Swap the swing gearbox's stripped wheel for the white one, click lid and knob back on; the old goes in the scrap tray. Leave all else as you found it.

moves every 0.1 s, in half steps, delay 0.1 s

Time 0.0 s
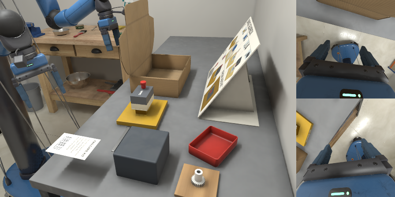C529 R418582405521598495416515448094e353548463 L458574512516598491472496404094e381544550

hold
B500498501
B499492505
B498483510
B497475515
B497468520
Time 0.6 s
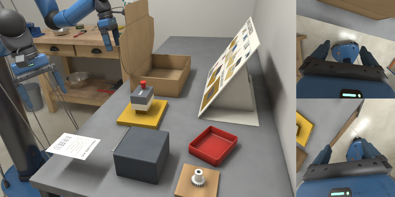C529 R420581401521598495418515445094e354548457 L457574510516598491475495403094e380544545

B496462523
B496457526
B496453528
B496451530
B496452530
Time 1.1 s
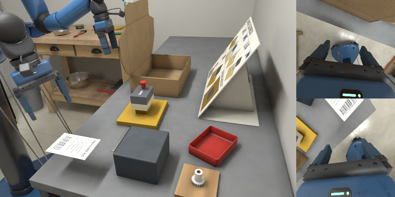C529 R430581385521598497423515437094e358548434 L456574497517598493485496401094e375544525

B496453529
B496455527
B496458525
B496464522
B497471519
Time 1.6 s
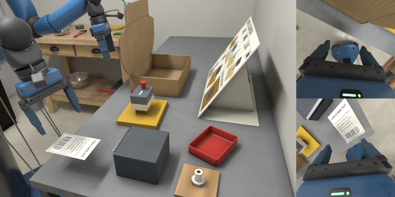C529 R441582370521598500430515430094e365548413 L456574484517598495495496400094e373544504

B498478514
B499485509
hold
hold
hold
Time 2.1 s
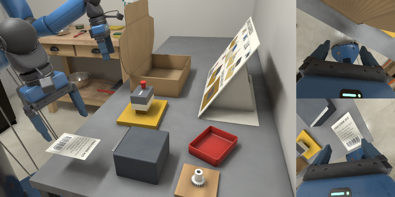C529 R445582367521598500432515428094e367548407 L456574481517598496498496400094e372544499

hold
hold
hold
R521496524494488496460
R541492552488476492460
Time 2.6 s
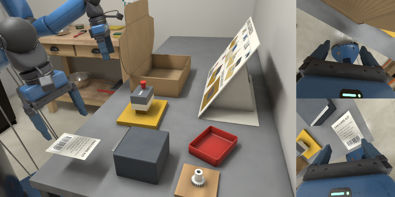C529 R447581369523597499435514425094e366548407 L456574481517598496498496400094e372544499

R549488566487470490460
R553486569486470488500
R555486570488472486462
R557486569488472486500
R560486570489472485500
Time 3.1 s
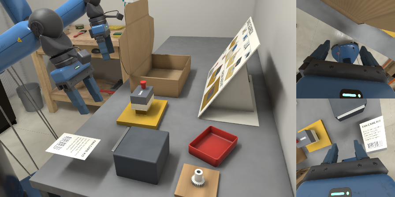C529 R461578388534594494459509409042e366548402 L456574482517598495498496400094e372544499

R562486576489472483500
R564486581488472481500
R565484583490474480500
R565484583492476480500
R564484581492478480500
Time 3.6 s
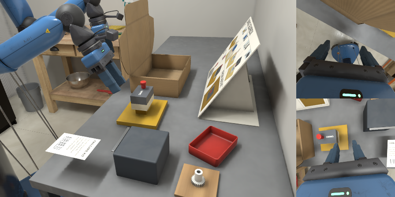C529 R479574410551586494484503401042e374549400 L456574482517598495498496400094e372544499

R559486573494478481500
R548488562496478484500
R535490548499486492500
R529492538
R519494525502504499500
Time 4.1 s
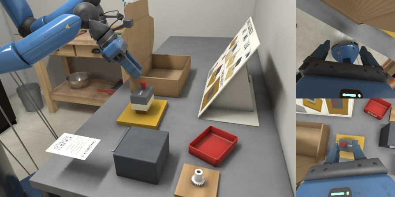C529 R491571426560580499499500400042e383548403 L456574481517598495498496400094e372544499

R509496511500508500500
R503498503
hold
R499500498
hold
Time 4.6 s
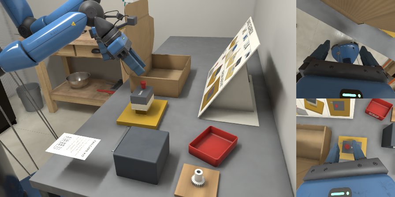C529 R492571428560580497495500400042e385548404 L456574482517598495498496400094e372544499

hold
R504526498
R509552496
R510554498
R506542500501500497500
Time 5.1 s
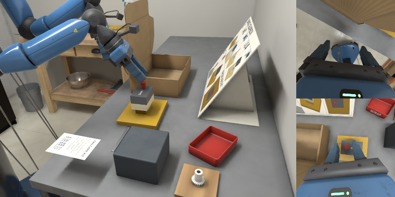C529 R494580427560580497495500400042e385548403 L456574482517598495498496400094e372544499

R504528500
R502516499
R500506500
hold
hold
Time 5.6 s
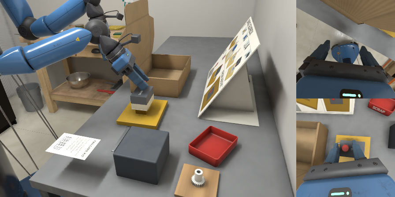C529 R494584427561580497495500400042e384548403 L456574482517598495498496400094e372544499

R500500500500500500460
R500500500500500500460
R500498500500500500460
hold
R500498500500500500461
R500500500
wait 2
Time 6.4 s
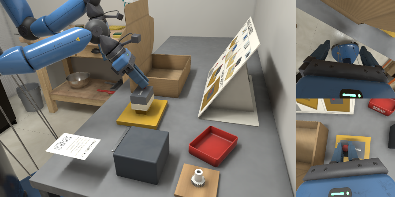C529 R494584427561580497495500400018e384548403 L456574482517598495498496400094e372544499

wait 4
R496492500
R494484500
R494478500
R493474499
R483466496
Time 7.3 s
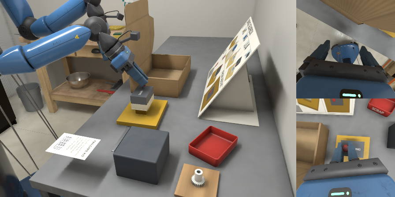C529 R494581427560580497495500400018e384548403 L456574481517598495498496400094e372544499

R471468493
R446490486
R425516477498502501500
R418534465500506500500
R423544456500508500500 L496496495499502498500
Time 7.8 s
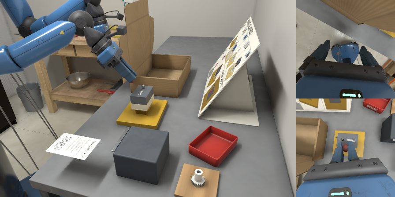C529 R480578423560580496494500400018e368548398 L456574482517598495498496400094e372544499

R436552446500512500500 L482482468498508490500
R448560437500518500500 L470468439496516480500
R457566433498520501500 L465462421494520474500
R463566437498520501500 L466458414494522474500
R474566452500516500500 L472456408492522475500
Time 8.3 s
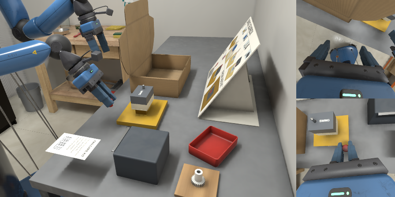C529 R465595407559580488480500402018e352545395 L450567468531594489485494401094e362547497

R483562470500510500500 L479458403492522475500
R492546486 L493460401493522477500
R498530496 L508460399492520480500
R500516500 L528466401492516482500
R500508500501500502517 L548474406495510483500
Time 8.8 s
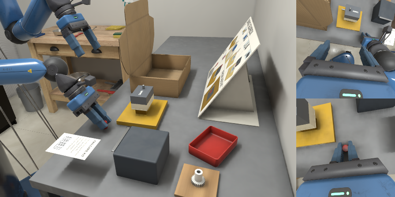C529 R461608401558580484474500404019e351545396 L448556441548584475464493407094e363546492

L568484419496504486500
L583496433497500488500
L592512446499496487500
L597528462500494489500
R500500500 L595542478501492491500
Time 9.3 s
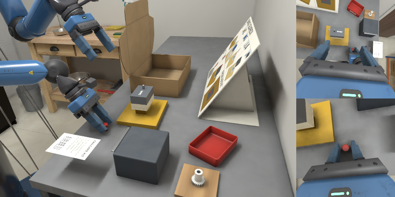C529 R461608401557580484474500404036e351545396 L468555421557577474462496407094e377540480

L591554494501488493500
L580560505501486493500
L569558515502486495500
L551548518
L536536513
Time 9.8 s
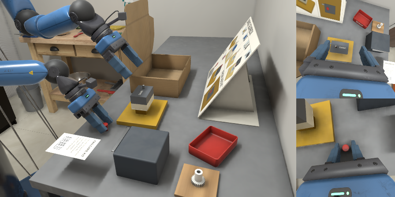C529 R462608401557580484474500404036e351545396 L490570420564575481472500404094e387533476

L522524510
L512512508500502500500
L504506505
hold
hold
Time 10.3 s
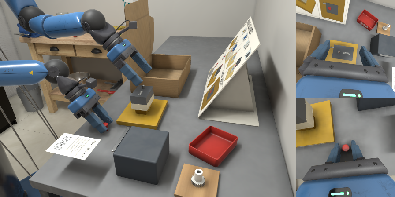C529 R461608401557580484474500404036e351545396 L494574422564575481471500404094e389532476

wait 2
L502520499
L506538500
L508546499
L508544499499500498500
L508548499
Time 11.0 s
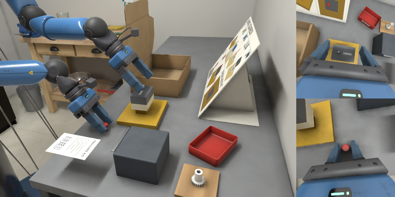C529 R461608401557580484474500404036e351545396 L496582421564575481471500404094e391531475

L508548499
L506536498
L502518499
L500506500
hold
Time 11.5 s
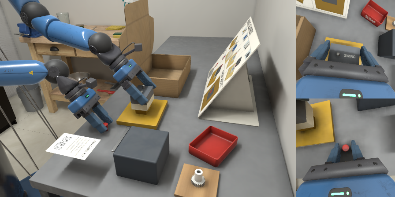C529 R462608401557580484474500404036e351545396 L497592421564574481471500404094e394528474

hold
L500500500500500500460
L500500500500500500460
L500500500500500500460
hold
L500498500500500500460
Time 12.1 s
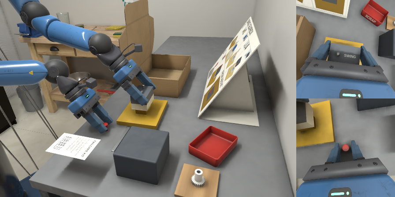C529 R462608401557580484474500404036e351545396 L497592421564574481471500404087e394528474

L500498500500500500490
L500498500500500500490
L500498500500500500490
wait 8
L498488501
L496476502
L494464502
L496456502
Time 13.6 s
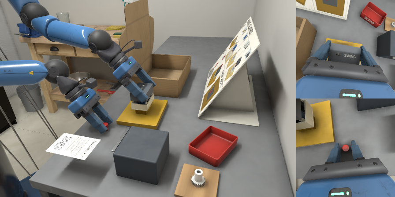C529 R462608401557580484474500404036e351545396 L497587421564574481471500404087e392530474

L498448501
L503446501
L516446506500496500500
R501496502 L532448515500490500500
R503472503499500498500 L556458526500484500500
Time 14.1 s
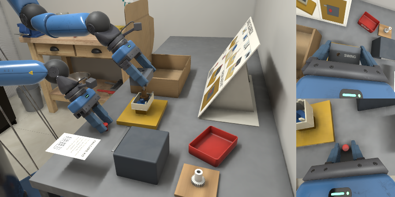C529 R461608401557580484474500404036e351545396 L500573423565574483474500403087e394529475

R510448509499498498503 L576470537500480500500
R528440525499492498500 L580472551500478500500
R547440541500486496500 L570470564500476500500
R560444551500484494500 L550468579500474500500
R564448554498484494503 L531466589500474500500
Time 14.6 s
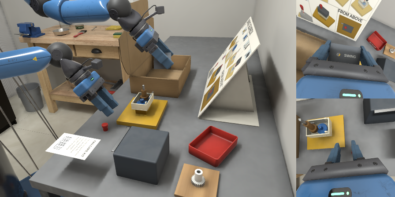C529 R471593409562578489482500402039e357546396 L519564439567574497496500400087e407517474

R563448556498484496500 L515462593500476500500
R560450555500486496500 L503464594502476499500
R555454549500486496500 L496464593502476499500
R548460543500486496500 L491470582500478500500
R541468535 L495480550
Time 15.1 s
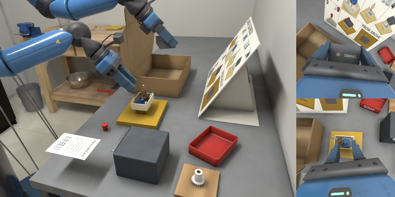C529 R487580423566575497496500400039e374549400 L520555464566574512518499402087e406522483

R530474526 L498494516503496501500
R520482516
R509492507500504500500 L498500496500500500500
R503496501
hold
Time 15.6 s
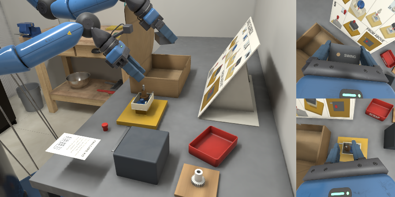C529 R492576427566575496495500400039e380549402 L520554466566574514520500402087e406522483

hold
hold
hold
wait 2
R503516501
R504532500501500502500
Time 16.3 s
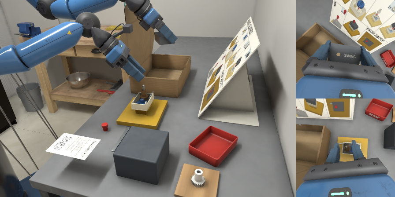C529 R492576427566575496495500400039e380549402 L520554466566574513520500402087e406522483

R506536500
R508536499
R508544499
R509548501
R506534500
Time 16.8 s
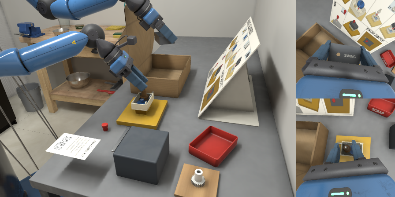C529 R494588427565576497495500400039e381549402 L520554466566574513520500402087e406522483

R502518499
R500506500
hold
R500498500502500499461
hold
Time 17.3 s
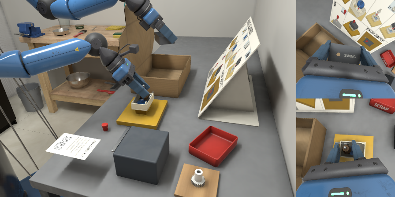C529 R495592427565576497495500400039e381549402 L520554466566574513520500402087e406522483

hold
hold
hold
hold
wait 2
R500474500
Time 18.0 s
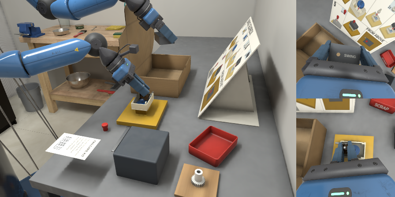C529 R495592427566575497495501400016e381549402 L520554466566574513520500402087e406522483

R500448500
R500438500
R501440497
R514446486498504501500
R527456471498508501500
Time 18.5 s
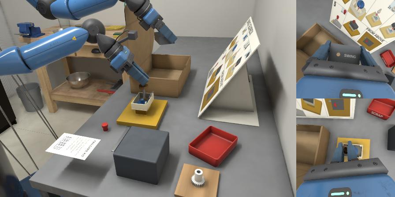C529 R495578427566575497495501400016e384548403 L520554466566574513520500402087e406522483

R543484452500514500500
R557512435500518500500
R563526428500518500500
R563528428500518500500
R561528429499518498500
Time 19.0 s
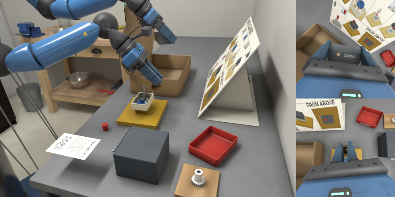C529 R509578411564576488481500402016e396547404 L520554466566574513520500402087e406522483

R559526430497518499500
R559526430498516501500
R561526429500514500500
R561526429500514500500
R560526431499514498500
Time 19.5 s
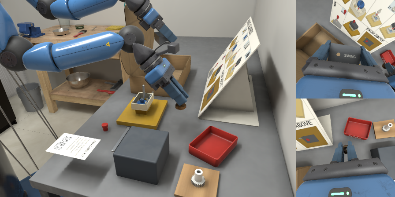C529 R527585391561576478466500406016e413541402 L520554466566574513520500402087e406522483

R554524438499514498500
R549520445500514500500
R538516456500510500500
R529512466
R518508480500498500500
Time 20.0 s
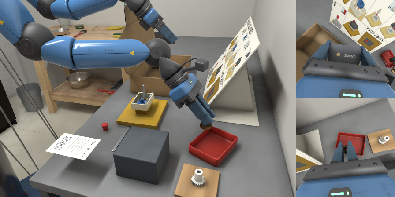C529 R540591376558576471455500410016e428533398 L520554466566574513520500402087e406522483

R509504490500494500500
R503502497
hold
hold
hold
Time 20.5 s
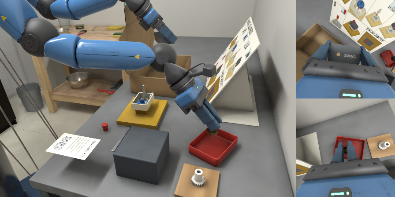C529 R542592374559576472458500409016e429532397 L520554466566574513520500402087e406522483

hold
hold
hold
R499498503
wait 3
R497516493
R495536487
